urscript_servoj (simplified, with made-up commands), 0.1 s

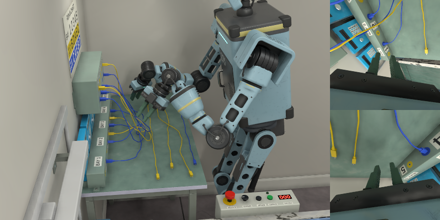R joints 31 7 -16 98 -14 -101 63, 510 -269 88, 36 -35 -87, 79 61 8, 26. L joints 36 14 -27 122 1 -109 81, 480 194 212, 61 13 -78, -67 61 -42, 26. Torso joints 511. Base. Camera 489 1644 982, -6 -89 -46, -100 8 -2
right: servoj([0.5398, 0.1158, -0.2778, 1.7048, -0.2366, -1.7550, 1.1056])
right: rq_move(195)
left: servoj([0.6206, 0.2512, -0.4697, 2.1318, 0.0137, -1.9053, 1.4183])
left: rq_move(195)
set_torso([0.511])
set_base([0.000, 0.000, 0.0000])

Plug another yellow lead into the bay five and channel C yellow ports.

right: servoj([0.4868, 0.0896, -0.2277, 1.7363, -0.3222, -1.7922, 1.2484])
left: servoj([0.5260, 0.2646, -0.4227, 2.1044, -0.0926, -1.9283, 1.5364])
set_base([0.000, 0.000, 0.0001])
